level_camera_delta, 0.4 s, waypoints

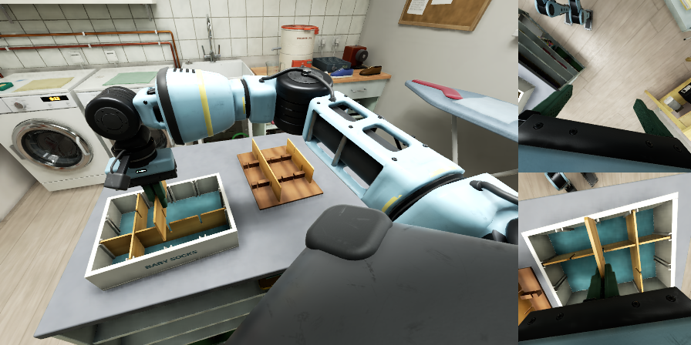R -224 344 294, 2 100 -5, -94 0 -34, 3. L -433 177 -201, 0 100 0, -69 0 -72, 110. Base. Head -46 41. Camera 468, 0 65 76, 100 0 0

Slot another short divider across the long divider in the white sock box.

R501512497500498500497 B500500500 E501500
